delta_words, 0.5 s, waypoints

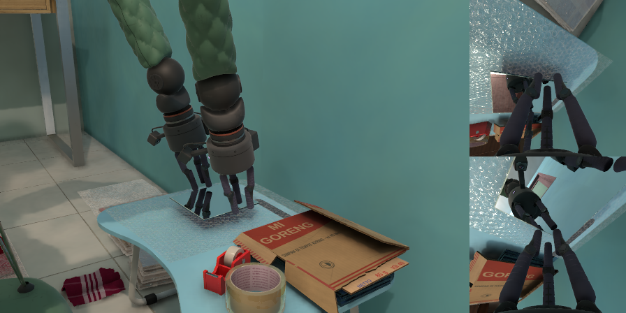R 11 352 825, 16 96 22, -30 -16 94, 22. L -75 351 943, 27 96 8, 5 -10 99, 23. Camera 649, 0 30 95, 100 0 0

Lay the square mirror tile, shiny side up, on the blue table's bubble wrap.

R left 1 down 20 tipaway 1 close 1 L left 5 down 21 away 5 tipaway 0 close 1
